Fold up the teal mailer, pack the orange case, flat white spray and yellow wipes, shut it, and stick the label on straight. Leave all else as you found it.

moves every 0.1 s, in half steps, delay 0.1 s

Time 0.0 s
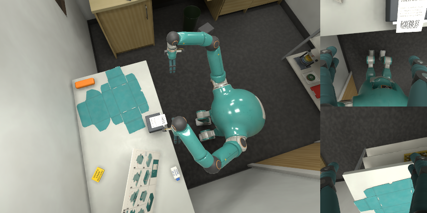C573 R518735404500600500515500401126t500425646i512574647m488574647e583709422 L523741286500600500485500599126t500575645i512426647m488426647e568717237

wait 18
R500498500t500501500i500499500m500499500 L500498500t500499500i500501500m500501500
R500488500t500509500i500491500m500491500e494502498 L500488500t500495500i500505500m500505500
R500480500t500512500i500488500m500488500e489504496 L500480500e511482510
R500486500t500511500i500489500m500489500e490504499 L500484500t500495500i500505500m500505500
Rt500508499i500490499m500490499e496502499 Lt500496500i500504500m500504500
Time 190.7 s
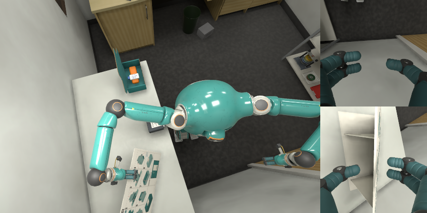C573 R457720226540591495591459490050t500466632i512533633m488533633e448675302 L666746243501600496599500517040t500529629i512472631m488472631e715686301

R446458503500504506500t500496506i500508509m500508509
R427474503502508513500t500494509
R413492502502512518500i500504507
R401506500502516520500i500501503
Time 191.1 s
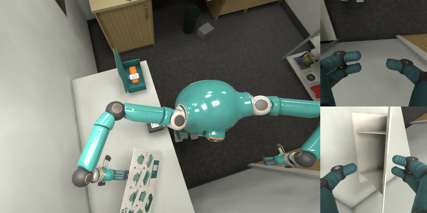C573 R442714227533594494593467485064t500459640i512541641m488541642e447675299 L666746243501600496599500517040t500529629i512472631m488472631e715686301

R397516499501516523500
R399524498501516523500
R410538493499516521500
R422552486500512519500
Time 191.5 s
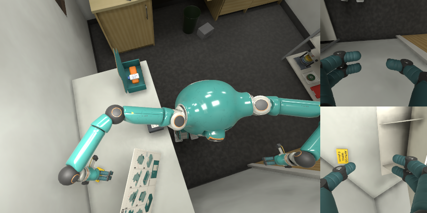C573 R420719226517598491595481473065t500458642i512541643m488541642e447676294 L666746243501600496599500517040t500529629i512472631m488472631e715686301

R437564485501508515500t500499500
R449570483501506511500
R456576481499506508500
R461576478499506508500
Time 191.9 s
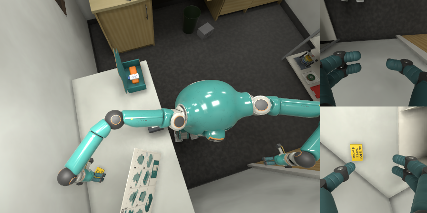C573 R409732223509599491594489469066t500458642i512541643m488541642e446679289 L666746243501600496599500517040t500529629i512472631m488472631e715686301

R461578478499506510500
R460576480499506510500
R460576480499506508500
R460576480499506508500
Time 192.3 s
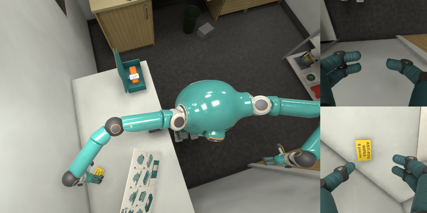C573 R399751218502600490593495464066t500458642i512541643m488541642e445685279 L666746243501600496599500517040t500529629i512472631m488472631e715686301

R460578480501506511500
R464572482501506509500
R479544489
hold
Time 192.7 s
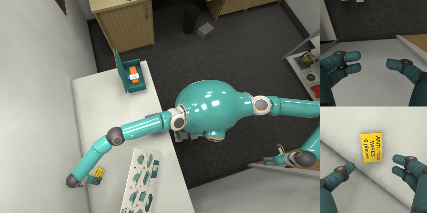C573 R391766214497600491592499460066t500458642i512541643m488541642e446694270 L666746243501600497599500517040t500529629i512472631m488472631e715686301

R499500502499500502500
R500498500
R498504499
R498526499
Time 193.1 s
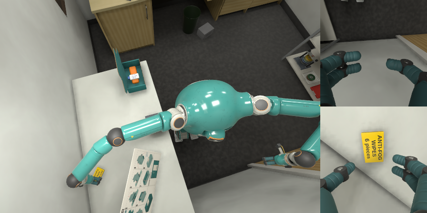C573 R391766214496599491592500460066t500458642i512541643m488541642e446694270 L666746243501600496599500517040t500529629i512472631m488472631e715686301

R498548499
R497556501500498500500
R497550501
R500542500
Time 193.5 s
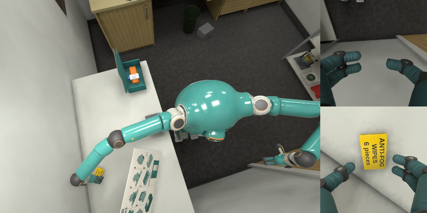C573 R390776214496600491592500461066t500458642i512541643m488541642e446698268 L666746243501600496599500517040t500529629i512472631m488472631e715686301

R500536500
R500526500
R500518500
R500514500
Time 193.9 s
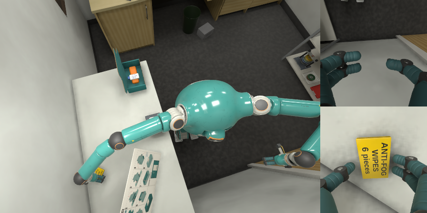C573 R390783214496600491592500461066t500458642i512541643m488541642e446702267 L666746243501600496599500517040t500529629i512472631m488472631e715686301

R501512498
R501510498
hold
hold
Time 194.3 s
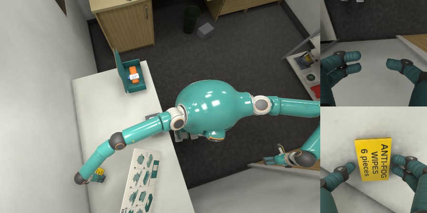C573 R391784214497599491592499461066t500458642i512540642m488541642e446703266 L666746243501600496599500517040t500529629i512472631m488472631e715686301

Rt500502497i500498498m500498497
Rt500503500i500498500m500498500
Rt500506500i500495500m500496500
Rt500509499i500493500m500494500
Ri500493499
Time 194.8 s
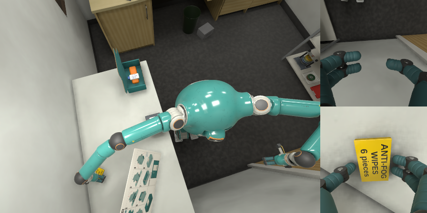C573 R391784214496599491592500461061t500461641i512540641m488538642e446703266 L666746243501600496599500517040t500529629i512472631m488472631e715686301

R498510499
R498510499t500502499m500498499
R500512500m500497499
R500514500
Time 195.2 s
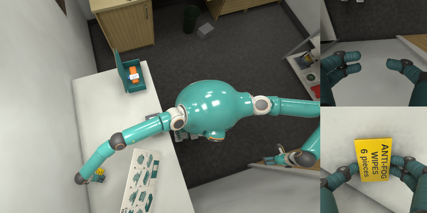C573 R391784214496599490592500461052t500466639i512536640m488535641e446704266 L666746243501600496599500517040t500529629i512472631m488472631e715686301

Rt500502499i500497500m500497499
hold
hold
hold
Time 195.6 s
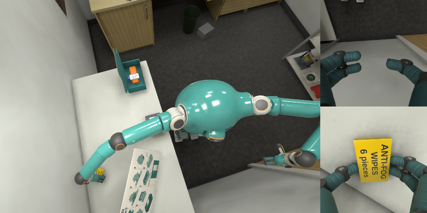C573 R391784214496599490592500461053t500465638i512536639m488534640e446704266 L666746243501600496599500517040t500529629i512472631m488472631e715686301

Rt500503499i500497499m500498498
hold
R500504500
R500492500
R500476500t500503498i500497499m500497498
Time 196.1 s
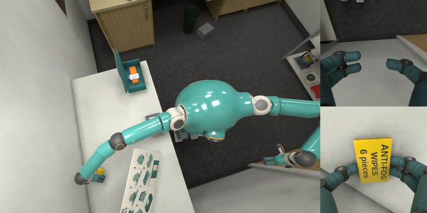C573 R390784214496600491592500461052t500466638i512535638m488534639e446703266 L666746243501600497599500517040t500529629i512472631m488472631e715686301

R500460500t500504498
R500446500
R500436500t500504498
R498428499i500497499m500497499
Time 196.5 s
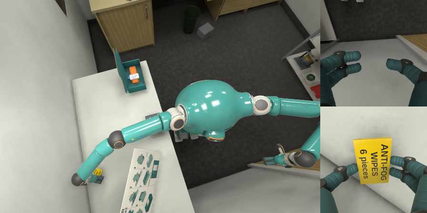C573 R390773214496599491592500461051t500466637i512535638m488534638e446697269 L666746243501600496599500517040t500529629i512472631m488472631e715686301

R500424500
R500422500i500497498m500496498
R500426500
R500456500
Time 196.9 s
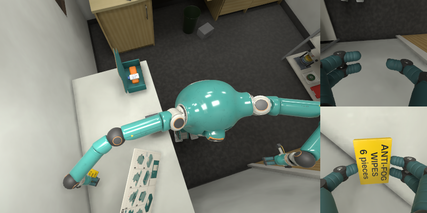C573 R390756214496599491592500461051t500466636i512534637m488534637e446692271 L666746243501600496599500517040t500529629i512472631m488472631e715686301

hold
hold
Rt500504498i500497499
R500500500
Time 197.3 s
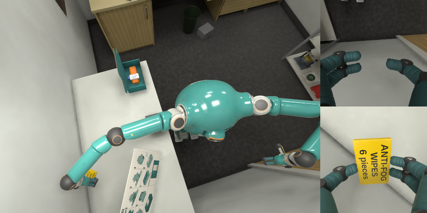C573 R390754214496599491592500461051t500466636i512534636m488534636e446692271 L666746243501600496599500517040t500529629i512472631m488472631e715686301

hold
hold
R499502502
hold
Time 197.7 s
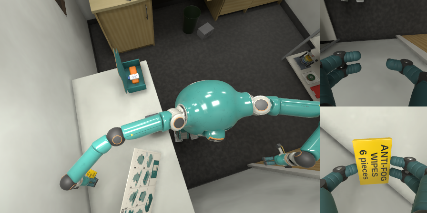C573 R390755214496599491592500461051t500466635i512534636m488534636e446692271 L666746243501600496599500517040t500529629i512472631m488472631e715686301

hold
hold
B497501499
B490503497
B480507495
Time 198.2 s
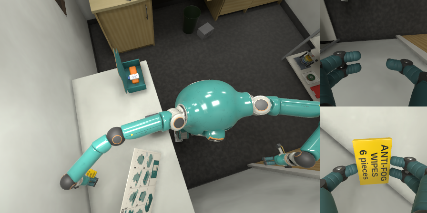C573 R390755216496600491592500461051t500466635i512534636m488534636e446692273 L666746244501600497599500517040t500529629i512472631m488472631e715686303

B470510492
R502494507 B461513490
B453516488
B447519486
